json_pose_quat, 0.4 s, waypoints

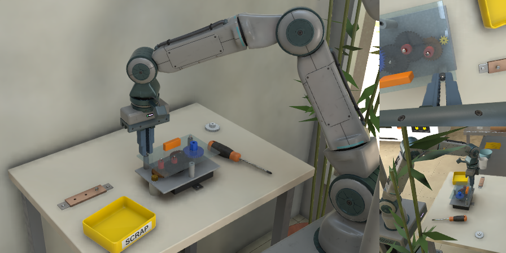R 484 297 948, 0 0 -100, 8 100 0, 8. Camera -422 875 1617, 68 -54 -49, -61 -79 2
{"arm": {"position": [0.484, 0.297, 0.948], "rotation": [0.000, -0.038, -0.999, 0.001], "gripper": 0.008}}

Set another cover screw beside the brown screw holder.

{"arm": {"position": [0.483, 0.297, 0.953], "rotation": [0.004, -0.016, -1.000, 0.004], "gripper": 0.000}}
